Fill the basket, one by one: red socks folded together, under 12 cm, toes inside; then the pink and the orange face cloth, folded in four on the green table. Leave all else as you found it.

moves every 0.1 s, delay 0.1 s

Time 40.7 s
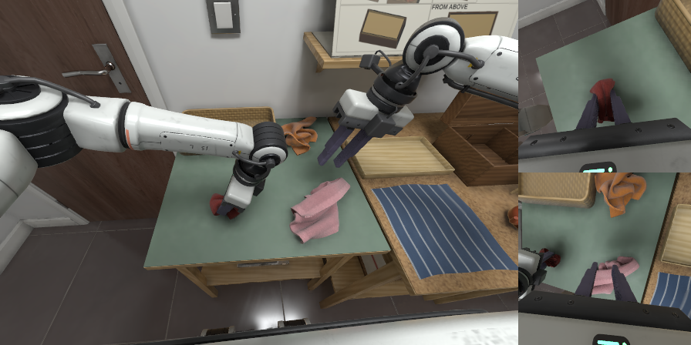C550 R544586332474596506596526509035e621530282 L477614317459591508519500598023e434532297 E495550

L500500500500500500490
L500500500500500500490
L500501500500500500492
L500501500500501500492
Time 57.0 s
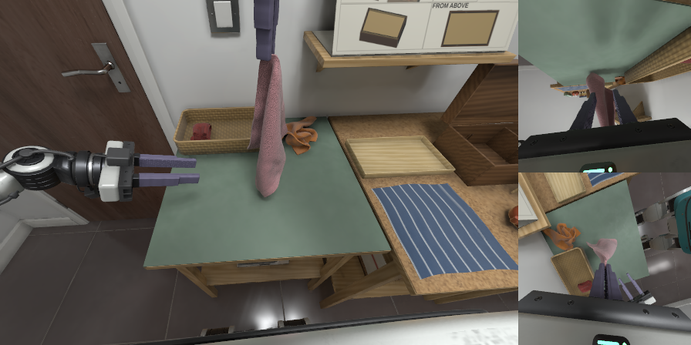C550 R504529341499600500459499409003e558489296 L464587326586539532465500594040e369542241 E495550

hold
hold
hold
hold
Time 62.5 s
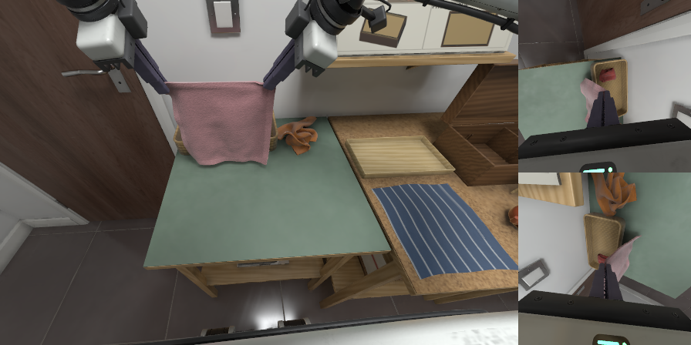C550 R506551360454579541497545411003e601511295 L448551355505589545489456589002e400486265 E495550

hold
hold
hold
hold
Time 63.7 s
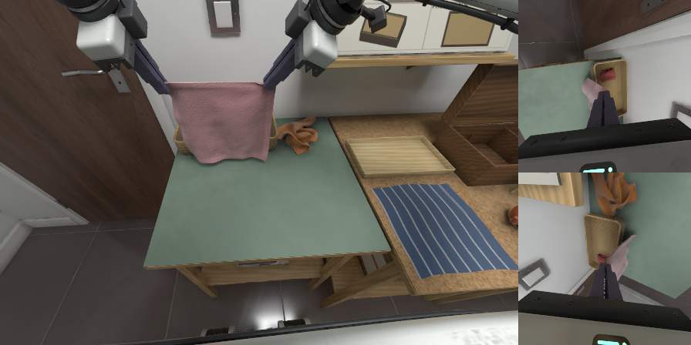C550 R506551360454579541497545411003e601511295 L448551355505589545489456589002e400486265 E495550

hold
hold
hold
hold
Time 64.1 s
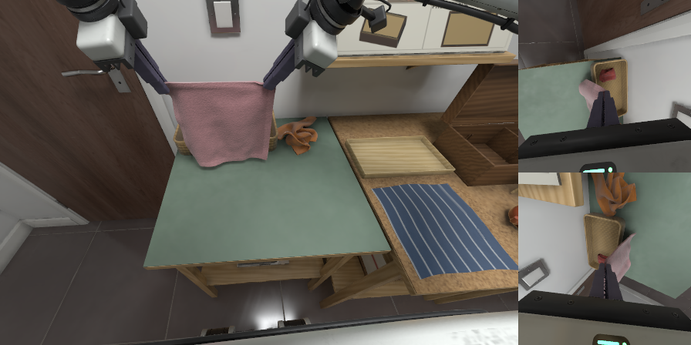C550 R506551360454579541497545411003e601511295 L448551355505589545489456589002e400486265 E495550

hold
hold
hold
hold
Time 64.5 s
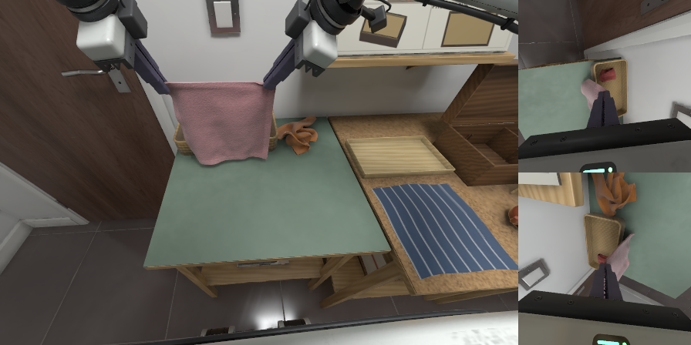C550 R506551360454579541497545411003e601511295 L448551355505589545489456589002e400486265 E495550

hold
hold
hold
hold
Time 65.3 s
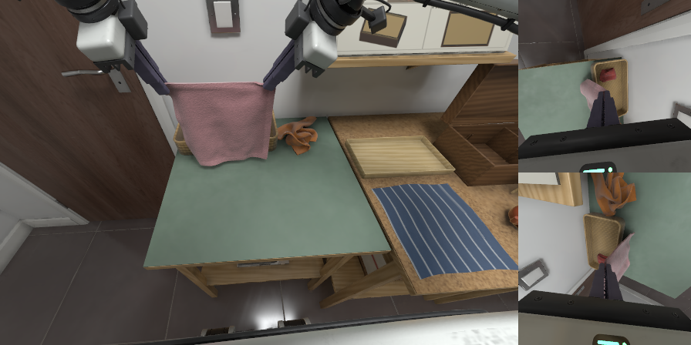C550 R506551359454579541497545411003e601511295 L448551354505590544489456589002e400486264 E495550

R504521466494499499500e513502492 L503519467496500500500
R503525461493499499500e513503492 L503524462495500500500
R503529461494498499500e513507493 L503530462494500500500e484512494
R504534461494498499500e513510493 L503533463494501499500e484514497
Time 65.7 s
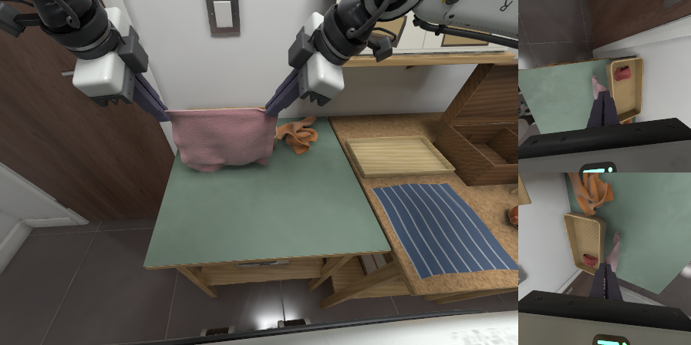C550 R507561344454583533499537407003e606512292 L450561339505592539489462592002e395486260 E495550

R503537462494499499500 L503536464494501499500e488512498
R503537463495499499500 L503537465495500500500e487517501
R504537463495499500500 L503538465495500500500
R504537463495499500500 L503537466495501499500
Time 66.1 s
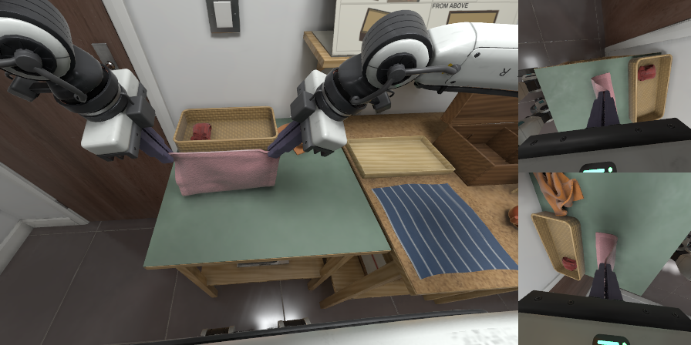C550 R508575329455585527501531405003e611517290 L451575325505594533489468594002e389493260 E495550

R503537463495499499500 L503537466495501500500e490521505
R503537464496499499500 L502537465495500500500
R503537464496499499500 L502537465495500500500e492523506
R504535464496499499500 L503535466495500499500e493525506
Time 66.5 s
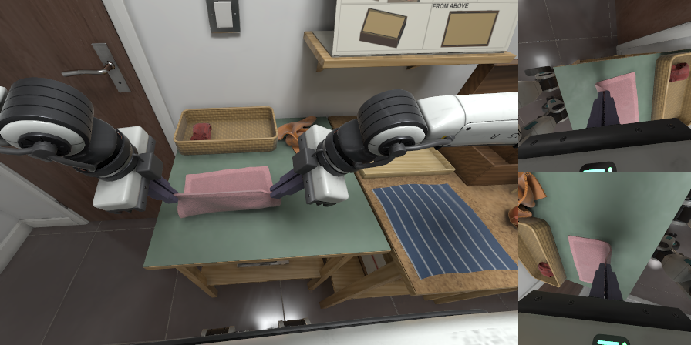C550 R510591313455587521503525403003e614524288 L453592309506596526490474596002e385501261 E495550

R503529468497499499500 L503529470e496519505
R503524473498499500500 L502523474498500500500e497514504
R503520476 L502519475e496519504
R502516478 L502516478e495519503
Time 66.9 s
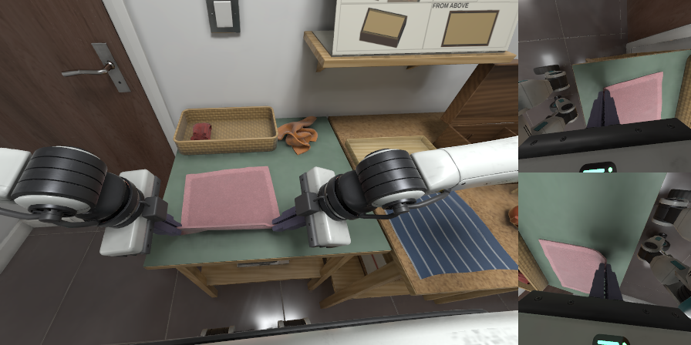C550 R511605299455588517504521402003e616531288 L454605296507597522489479597002e382510263 E495550

R501509487 L501510487
R501503496
hold
R500500500
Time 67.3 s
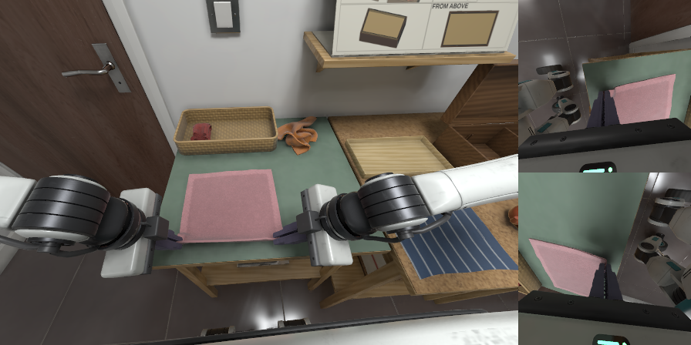C550 R512609293455588516504521402003e616534287 L454610290507597522489479597002e381515264 E495550

hold
hold
R499488508 L499488507
R498475517 L498474515
R498468525 L497467524
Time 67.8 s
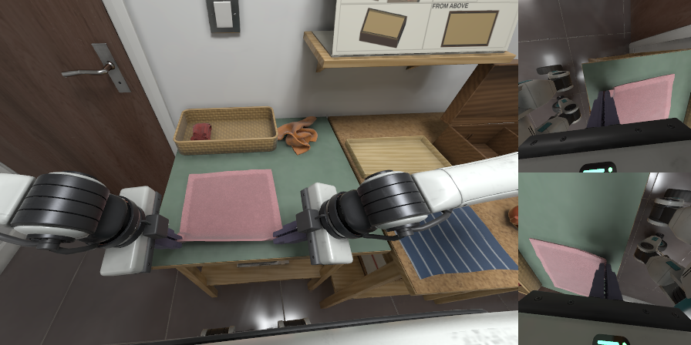C550 R512607294455588516504520402003e616533287 L454607291507597522489479597002e381514264 E495550

R497466533e496476501 L496466532
R495471541 L495471539
R494481545 L494481543e507491505
R494498547 L494498544
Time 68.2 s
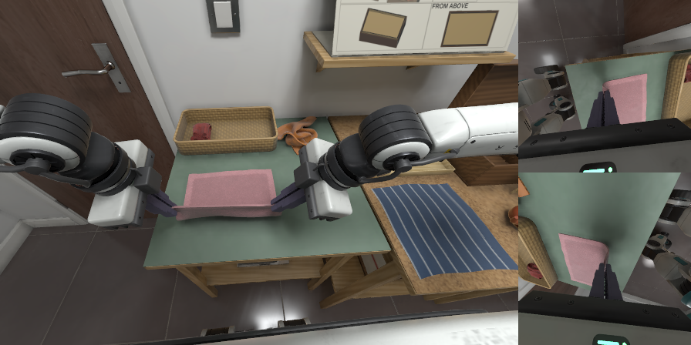C550 R510593309455588516504520402003e614524288 L453593305507598521489480597002e381508261 E495550

R494514547 L494514544
R495526544 L494526541
R496531539 L495531537
R497529531e485512511 L496528530
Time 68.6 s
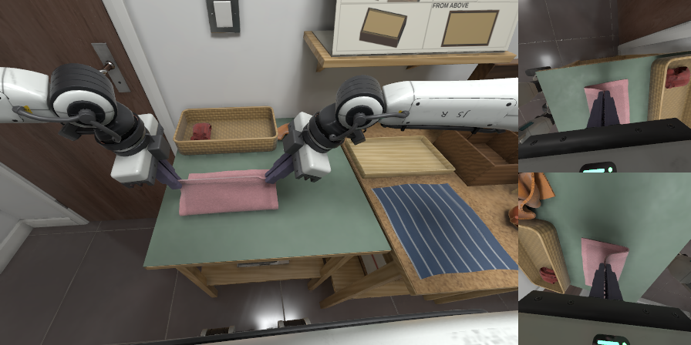C550 R507597329455588515505520402003e608527294 L450597324507598521489480597002e386510268 E495550

R498524524 L497524523
R499521519 L497520519
R499517516500500500514 L498517516501500500515e507508509
R500510510 L499509509e505502505
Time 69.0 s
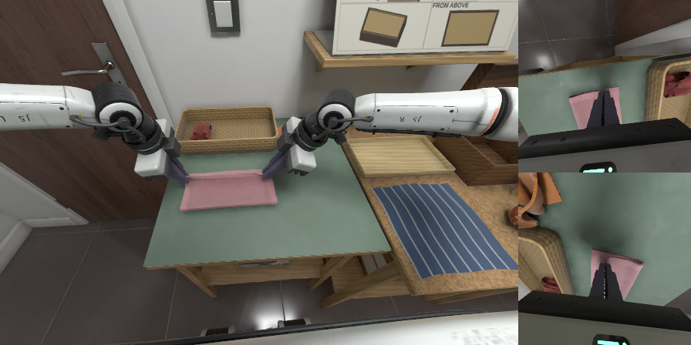C550 R506608341455588516505520402003e602532298 L449608335507598521489480597002e390516275 E495550

R500502503501501499532 L500502502500500500532
R501498500 L500498500
R501496500 L499496499
R505488500500499500500 L496488499
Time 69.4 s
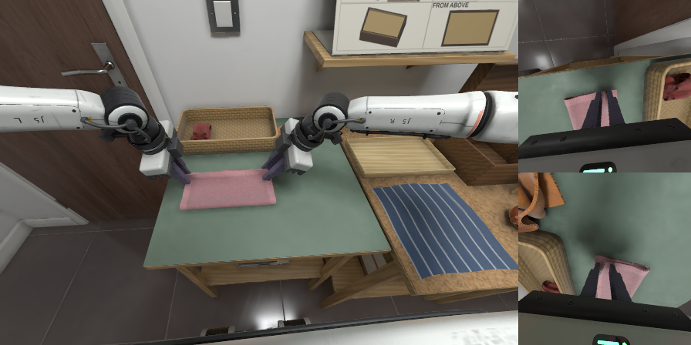C550 R506610343455588516504520402033e601533299 L448610338507597521489479597024e392517276 E495550

R509479499501496499500 L491479498500501499500
R511478497506484495500 L483473492500501495500
R512483494510470489500 L477474486500501490500
R510489493512462487500 L476480484500501488500
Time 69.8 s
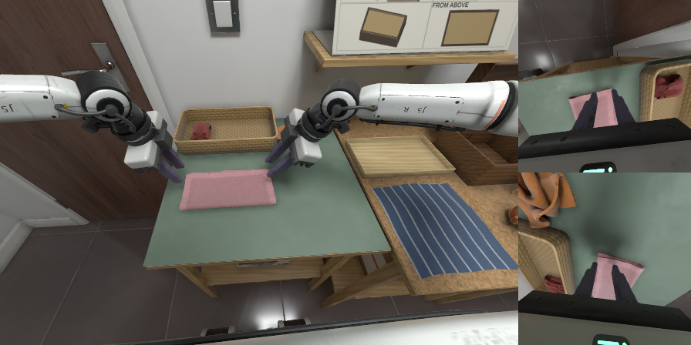C550 R508604343456588515510522403035e603530297 L445603337508597521490479597034e386515270 E495550

R508496492511459487500 L479485483500501488500
R508499492510457488500e491494505 L480488483500501488500
R507499492509456489503e490492505 L480488483500502488500
R507499492508456490500 L479488483500502487500
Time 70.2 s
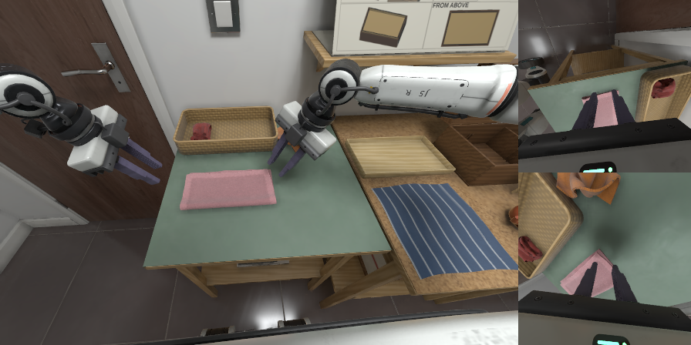C550 R513600340466594508565530431035e601527298 L435595329526594522488481597034e373519252 E495550

R507499492507458491500 L479488483500501488500
R505499493505464493500 L483490486499501490500
R504500495503472495500 L488493490499501492500
R503500498502485498500 L493497495
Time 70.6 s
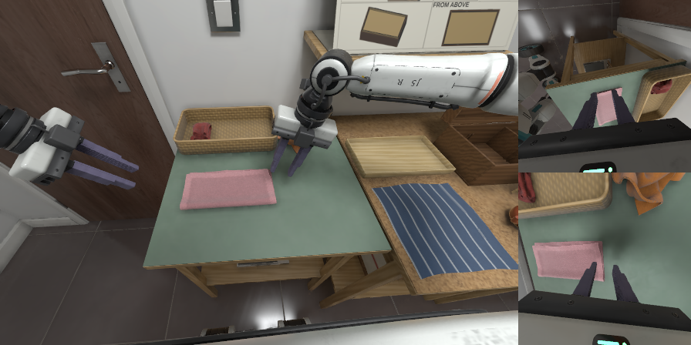C550 R516599336478597500597522495038e597525300 L425588321545587522486483598034e367525237 E495550

hold
R500500500500499500500
L500500500500500500500
hold
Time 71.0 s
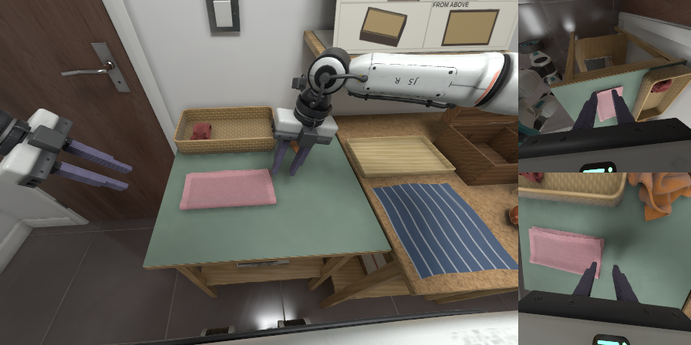C550 R517599335479598499597521509038e596525301 L424587320548585521486484598034e366526235 E495550

hold
hold
R491511500500501496505
R483522499500501493508
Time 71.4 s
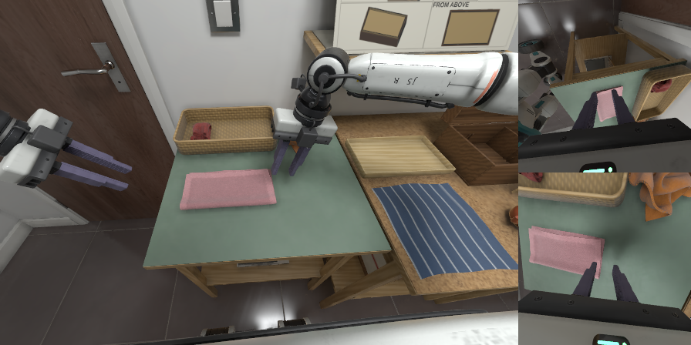C550 R516599335480598499598520508038e596525301 L424587320548585521486483598034e366526234 E495550

R482527499500501493500 L500501500
R486527499500500495500
R492525500
R497522500501500500488
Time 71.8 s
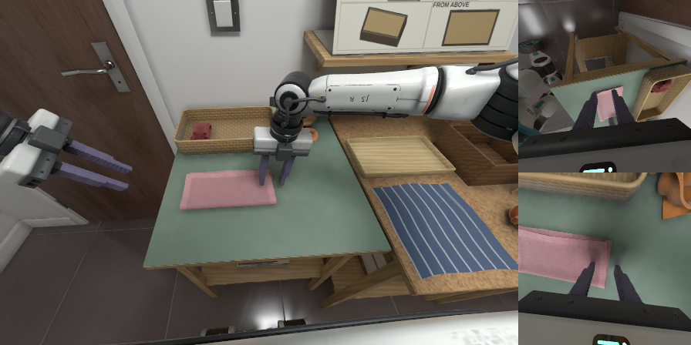C550 R509611335489599498599511508046e584528305 L424588320548585521486483598034e366526235 E495550

R498512500501501502500
R496506500500500504477e504503499
R493507499499500506500e504505500 L499501501
R490507499499500507466e505505499
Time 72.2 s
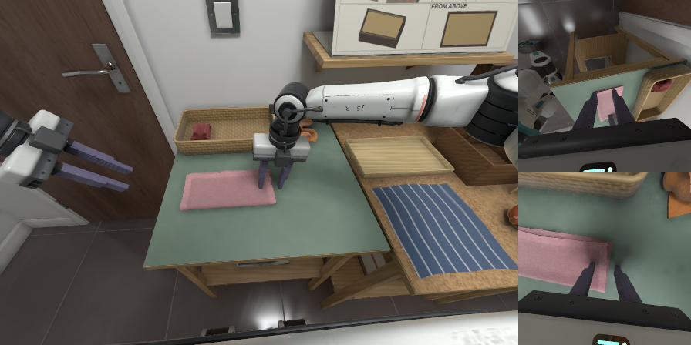C550 R509615335487599499599513507035e584531306 L424588320548585521486483598034e366526235 E495550

R489506498499500506500e503506499
R494506498499500505494
R494506498499499506494
R495506498499500505500
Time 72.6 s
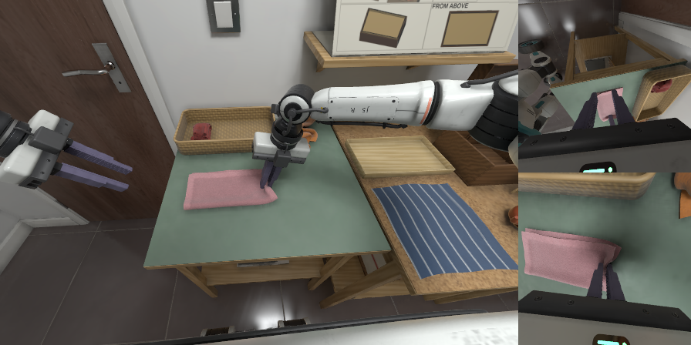C550 R505615335478597498597522507009e586532305 L424588320548585521486483598034e366526235 E495550

hold
hold
R497506498500499501500
hold
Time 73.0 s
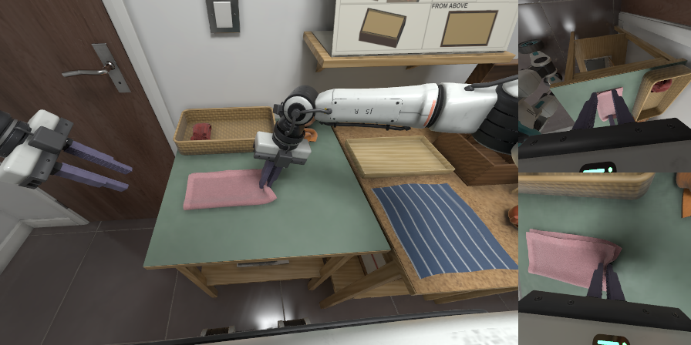C550 R505614335475597498597525507009e588533305 L424588320548585521486483598034e366526235 E495550

hold
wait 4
R492493498
R485478497
R478465498 L500500500
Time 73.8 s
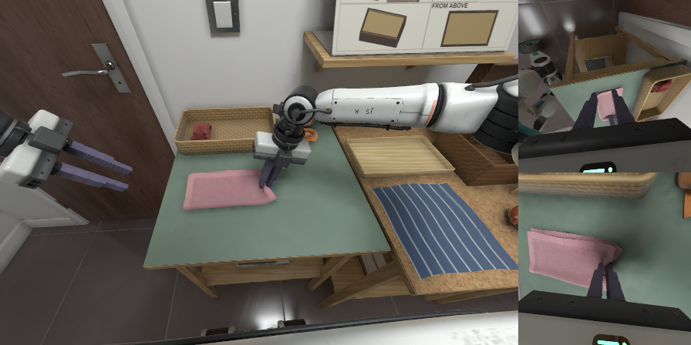C550 R504613335475597498596526508008e587533305 L424588320548585521486483598034e366526234 E495550

R472459498
R464462498
R458470497500500499500
R453484496500498498500
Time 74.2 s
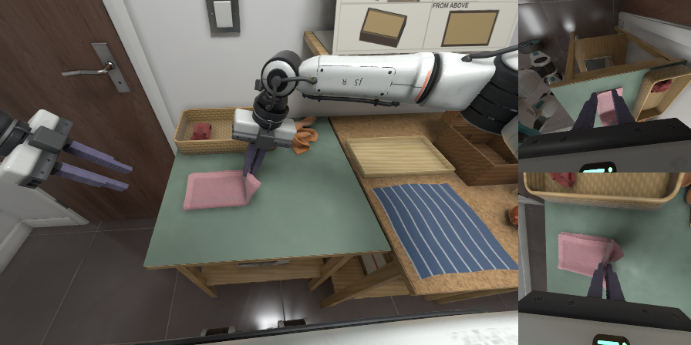C550 R491597333474597498596526508008e578526307 L424588320548585521486483598034e366526235 E495550

R450498496501496497500
R453514496502495496500
R459526497502494496500
R468529498502495497500
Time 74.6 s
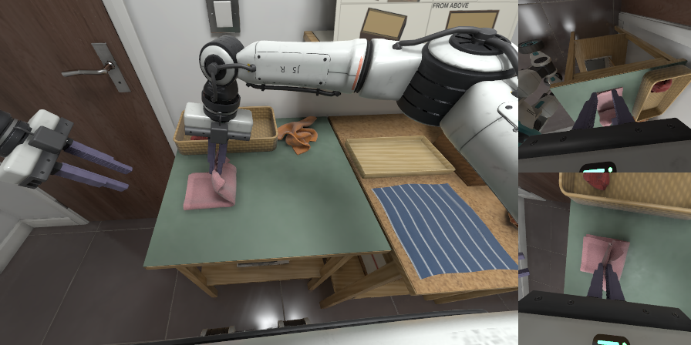C550 R470595331480598498597521513008e555525308 L424588320548585521486484598034e366526235 E495550

R476525499502497498500
R481522499
R485518500501500501510
R492510500
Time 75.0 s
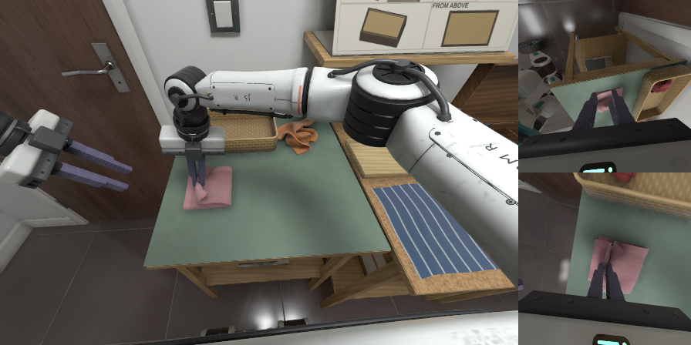C550 R458607330483599498597517518008e539531305 L424588320548585521486483598034e366526234 E495550

R497502500500500500527
R499499500
R501497500
R504486501
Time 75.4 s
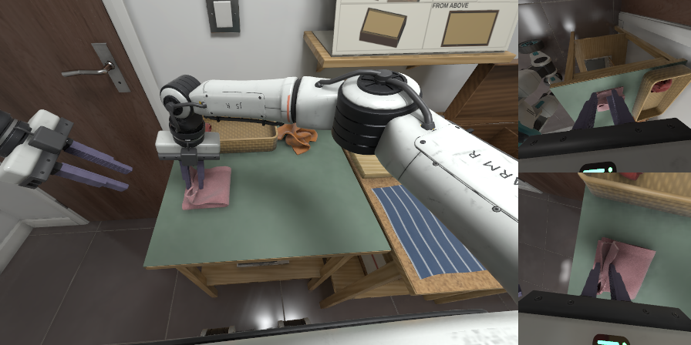C550 R456609330483599498597517518032e537533304 L424588320548585521486483598034e366526235 E495550

R508475501
R519468501502500501500e525476506
R532468502503500502500
R543475503504500502500 L501500501502502501500
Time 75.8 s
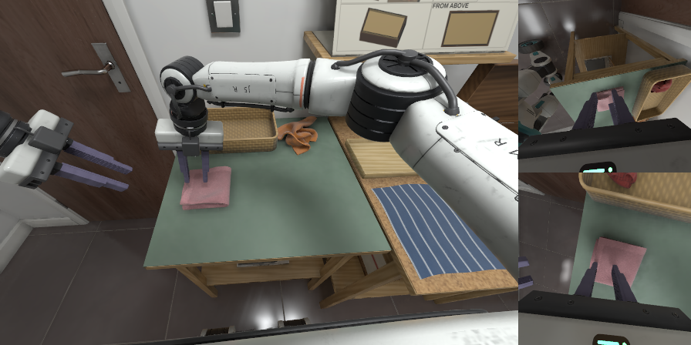C550 R460600331482598500597517518035e543526306 L424588320548585521486484598034e367526234 E495550

R549483503504500502500 L502502502504505502503
R551489501503501502500 L505504503509511505500
R551492500502501502500 L508505504514517509507
R549495499500500501500 L510505505517521511500
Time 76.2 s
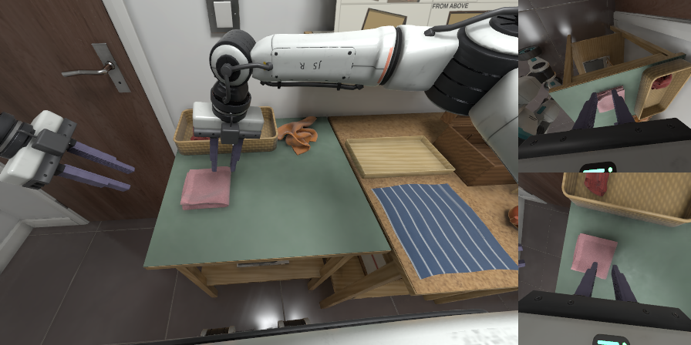C550 R481591332478597506596520519035e568520308 L425589320547585523496476597034e366526235 E495550

R546496498 L510506506519524513503
R545497498499500500500 L510507507519525514500
R545497498e541499484 L511507506518524514503e501497504
R545497498499500501500e540499481 L511507506518524514500e501496505
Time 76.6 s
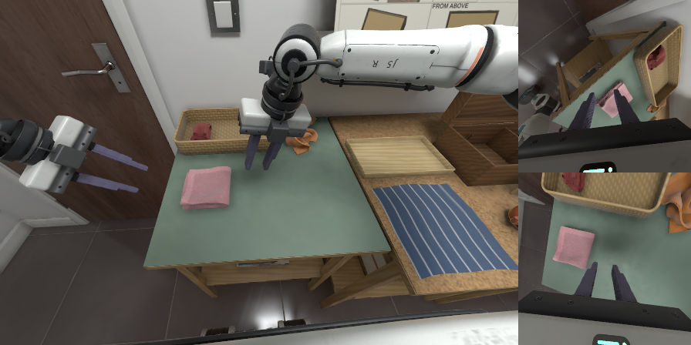C550 R499589331477597507596521519035e589520303 L429591323541586531530456585044e367527236 E495550

R544497497 L510506507518524515503
R544497498 L510507506517524516500
R545497498500500500500 L511507506516524517503
R545497498500499501500 L511507506515523518500
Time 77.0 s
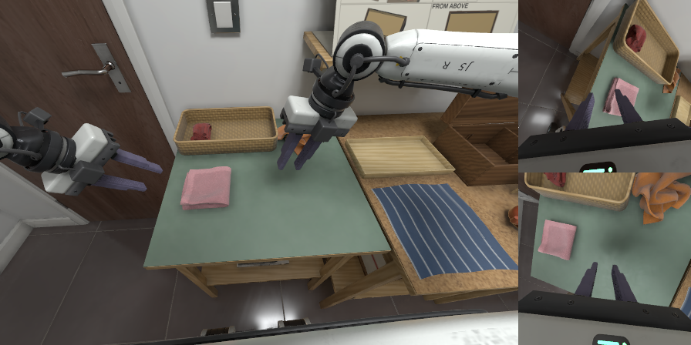C550 R522587331475597507596523518035e606520294 L434595326533585541572449547050e367526238 E495550

R543497498 L510507506515522518500
R537498498499500500500 L509506505513520515500
R529498498 L506504504509515512500
R516499499500500500500 L503502503505508507500
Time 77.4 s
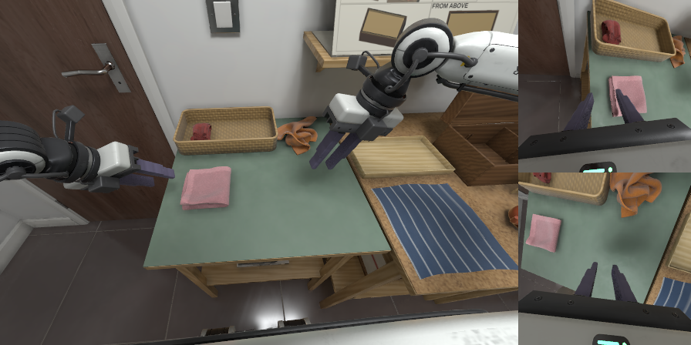C550 R539586330474596506595525519035e620523283 L438597328527583549592463513053e368526243 E495550

R505500500 L501501501502503503503
hold
hold
hold
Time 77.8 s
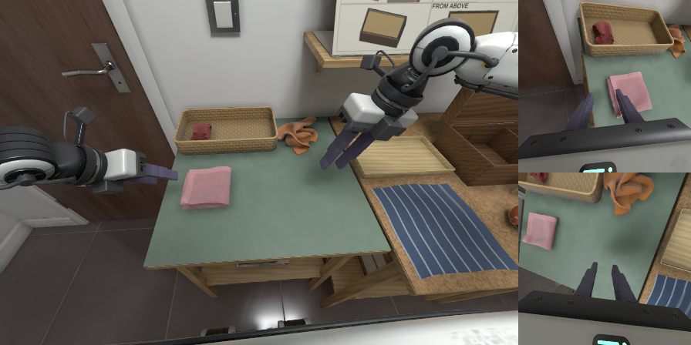C550 R545586330473596506595525519035e622524280 L439598329525582552596471499053e369526244 E495550

hold
hold
L514508504502498505506
L527516509505496511511e523496549
Re500495499 L530521510506496512500
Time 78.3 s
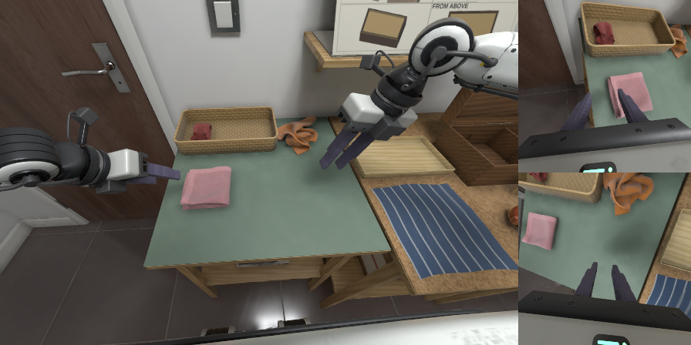C550 R545586330474596506595525519035e622524280 L442600330522582553597474500062e371526249 E495550

L524523508505497509500
L513524504503498505500
L504523501501499501489
L503515499500500498500
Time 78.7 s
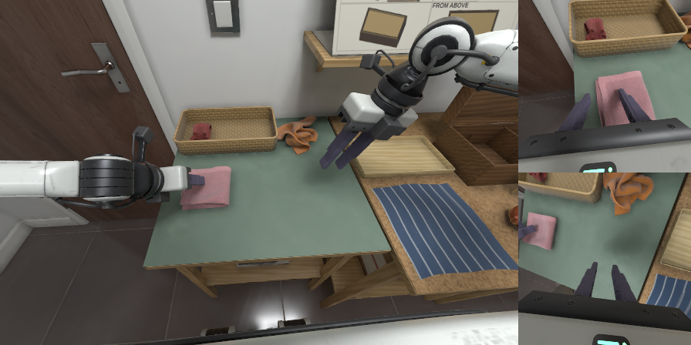C550 R544585330474596506595525519035e622522280 L452609333507580559599488504067e382528268 E495550

L505505499500501497478
L506504500500502497500
L508504500500502496466
L510505500499502495500
